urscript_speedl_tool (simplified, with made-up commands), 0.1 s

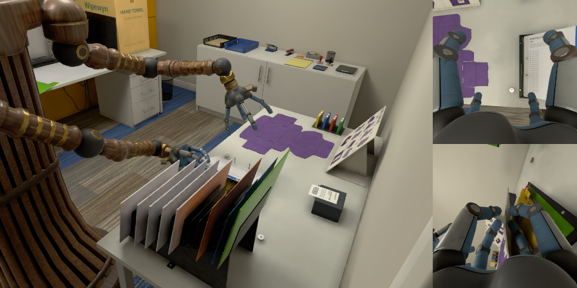R -9 798 1104, 86 -6 -51, 31 85 42, 28, tips 0 -24 179, 24 0 179, -1 24 178, -23 0 178. L 193 657 1275, 50 84 -19, 11 -28 -95, 195, tips 0 110 179, 110 0 179, 0 -110 179, -110 0 179. Base. Camera 896, 3 53 85, 100 -6 0

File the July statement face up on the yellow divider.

right: speedl(in_tool([0.007, 0.003, -0.009, -0.26, -0.06, 0.04]), a=5)
right: rq_move(209)
right: set_thumb([0.000, 0.000, 0.000])
right: set_index([0.000, 0.000, 0.000])
right: set_middle([0.000, 0.000, 0.000])
right: set_ring([0.000, 0.000, 0.000])
left: speedl(in_tool([0.002, 0.001, 0.005, 0.00, 0.00, 0.00]), a=5)
left: rq_move(0)
left: set_thumb([0.000, 0.000, 0.000])
left: set_index([0.000, 0.000, 0.000])
left: set_middle([0.000, 0.000, 0.000])
left: set_ring([0.000, 0.000, 0.000])
set_base([0.000, 0.000, 0.00])
